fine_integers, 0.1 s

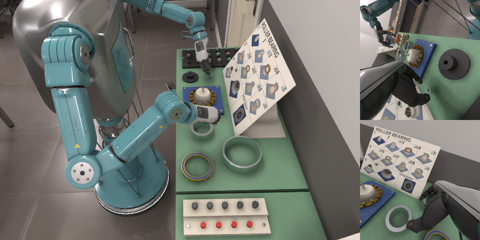R 419 -225 976, 0 42 -91, 100 0 0, 42, tips 15 7 124, 15 86 125, 7 44 74. L 466 156 905, 43 1 -90, 10 99 6, 19, tips 15 -23 124, 16 -71 125, 6 -43 74. Base. Camera 357 -808 1637, -3 67 -75, 100 0 -4
41889,-22510,97569,-19776,-19819,-4428,4237,1484,730,12433,1480,8566,12533,658,4369,7421,46629,15609,90520,1457,26935,468,1873,1488,-2333,12413,1565,-7079,12534,633,-4334,7442,0,0,0

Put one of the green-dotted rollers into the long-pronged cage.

41897,-22517,97571,-19769,-19816,-4435,4231,1480,740,12434,1473,8585,12532,660,4385,7365,46910,15532,90635,2792,28259,233,1874,1469,-2315,12413,1557,-7086,12536,627,-4341,7510,-3,2,0
